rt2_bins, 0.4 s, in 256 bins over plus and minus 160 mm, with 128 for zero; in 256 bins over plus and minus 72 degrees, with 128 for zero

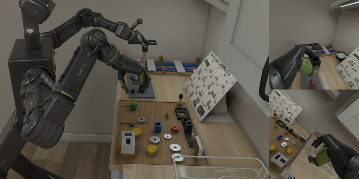R 368 -382 1252, 18 -2 -98, 98 -10 18, 40, tips 15 19 124, 24 74 125, 6 74 125, -10 40 66, -22 39 60. L 606 237 1202, 69 2 -72, -18 -96 -20, 25, tips 15 -26 124, 24 -67 126, 7 -65 126, -10 -43 55, -22 -42 51. Base. Camera 126 -1154 1667, 27 85 -46, 96 -27 5

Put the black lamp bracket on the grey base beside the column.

0 128 128 128 128 128 128 148 128 128 128 128 128 128 128 128 128 128 128 128 128 128 128 128 128 122 128 128 128 228 128 128 128 128 128 128 128 128 128 128 128 128 128 128 128 128 128 128
